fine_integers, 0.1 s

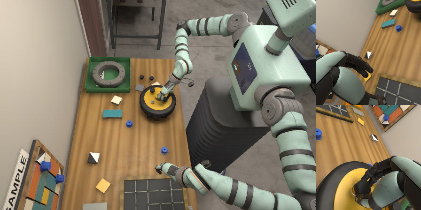R 362 -51 1007, -2 0 -100, 85 52 -2, 22, tips 12 23 104, 20 57 105, 6 56 104. L 399 375 1103, 0 0 -100, -83 56 1, 47, tips 13 -9 105, 20 -69 106, 6 -69 105. Base. Camera 522 587 1898, -11 -55 -83, -99 6 9
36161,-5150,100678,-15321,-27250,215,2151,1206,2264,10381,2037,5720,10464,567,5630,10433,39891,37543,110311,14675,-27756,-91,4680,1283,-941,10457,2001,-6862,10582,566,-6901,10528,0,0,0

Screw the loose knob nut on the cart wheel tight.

36171,-5067,100650,-21470,-22945,112,703,1463,3367,10095,1884,5141,10333,539,5185,10312,39896,37622,110290,14676,-27757,-96,4694,1287,-953,10458,2000,-6843,10581,540,-6834,10514,-8,8,1
